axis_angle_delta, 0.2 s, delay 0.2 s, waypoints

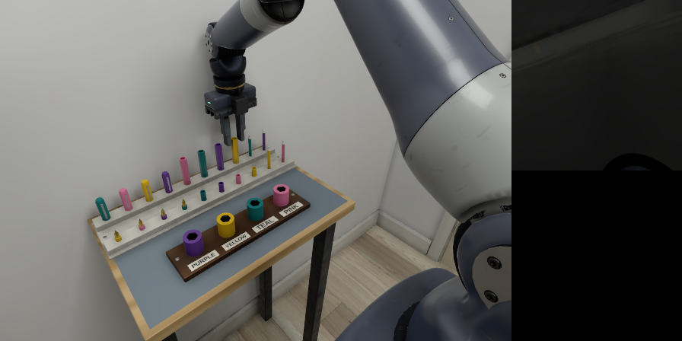R 645 -102 70, 0 0 -100, 0 -100 0, 27. Base. Camera 81 258 434, 66 -49 -57, -61 -79 -3

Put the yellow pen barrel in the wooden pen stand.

position: 0.0 0.0 -1.0; rotation: 0.93 -0.35 0.07 0.2
base: 0.0 0.0 0.0
